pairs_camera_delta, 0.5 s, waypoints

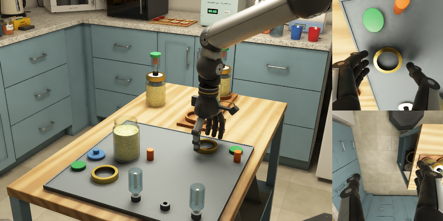R 427 -449 1734, -1 92 40, -33 38 -87, 126, tips 0 -75 145, 23 74 147, 0 74 147, -23 74 147. L 122 87 1223, -1 92 40, -58 32 -75, 88, tips 0 54 145, 23 -52 147, 0 -52 147, -23 -52 147. Base. Camera 615, 1 -92 -40

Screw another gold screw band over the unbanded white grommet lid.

R: position x=+0 y=+0 z=+0 | L: position x=+0 y=+15 z=+5 grip=-14 thumb thumb_x=+0 thumb_y=-5 thumb_z=+0 index index_x=+0 index_y=+7 index_z=+0 middle middle_x=+0 middle_y=+9 middle_z=+0 ring ring_x=+0 ring_y=+9 ring_z=+0 | base forward=+0 left=+0 turn_left=+0.0
